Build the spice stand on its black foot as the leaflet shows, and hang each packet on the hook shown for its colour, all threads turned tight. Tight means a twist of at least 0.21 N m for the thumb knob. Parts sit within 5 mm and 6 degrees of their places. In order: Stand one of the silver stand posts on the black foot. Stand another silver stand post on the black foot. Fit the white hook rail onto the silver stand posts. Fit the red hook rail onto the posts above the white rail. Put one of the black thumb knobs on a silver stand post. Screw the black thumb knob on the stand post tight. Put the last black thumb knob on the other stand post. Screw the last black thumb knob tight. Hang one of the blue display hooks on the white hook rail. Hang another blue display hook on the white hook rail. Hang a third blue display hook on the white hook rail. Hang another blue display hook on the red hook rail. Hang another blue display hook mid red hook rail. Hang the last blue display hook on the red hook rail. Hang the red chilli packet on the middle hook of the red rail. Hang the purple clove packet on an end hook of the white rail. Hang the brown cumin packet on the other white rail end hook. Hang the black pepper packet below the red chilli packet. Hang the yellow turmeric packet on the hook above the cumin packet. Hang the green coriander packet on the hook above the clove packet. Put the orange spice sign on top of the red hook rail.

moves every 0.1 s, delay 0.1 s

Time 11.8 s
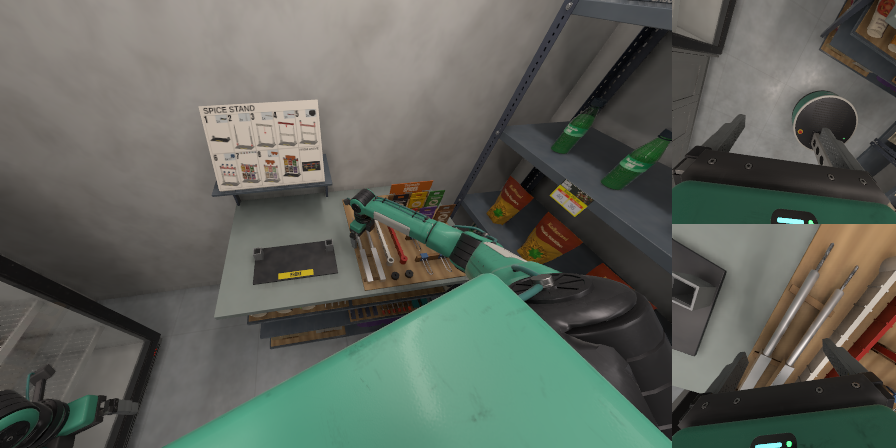C549 R527690395509599497572496569110e588619332 L369669248500600500590500544110e347563174 E474549

R501491477483526497500e492491512
R500489480484523496500e493491511
R500488482485520495500e492491510
R501488484487517495500e493492509
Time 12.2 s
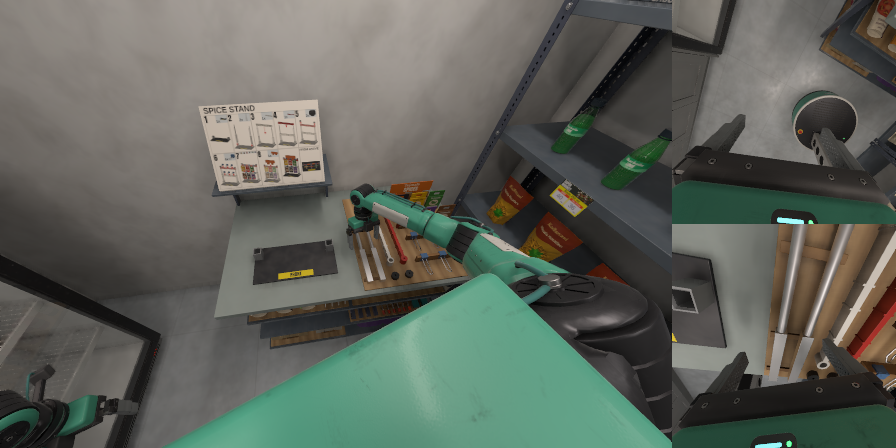C549 R527685387509595470591504541110e586615336 L369669248500600500590500544110e347563174 E474549

R500488486489515495500e495493507
R501489488490513496500e496494506
R501489491492510496500e495495506
R501491493494508497500e495496505
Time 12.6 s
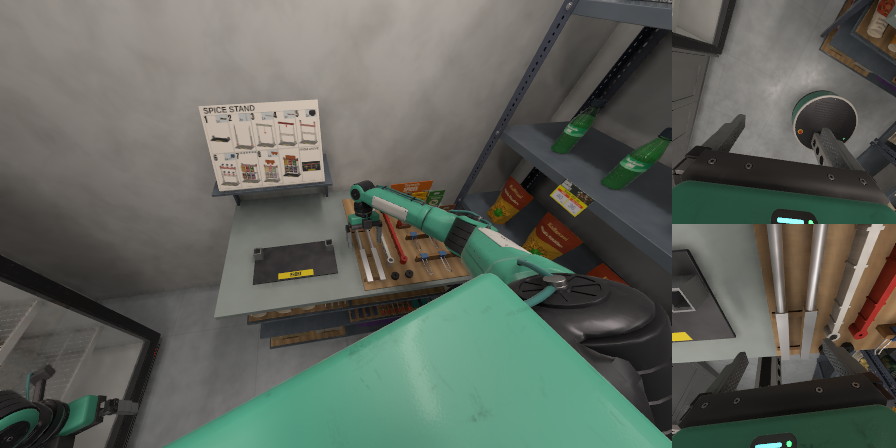C549 R527681382508589456598502522110e585613339 L369669248500600500590500544110e347563174 E474549

R500493494495506497500e495498504
R500495496497504498500e496499503
hold
hold
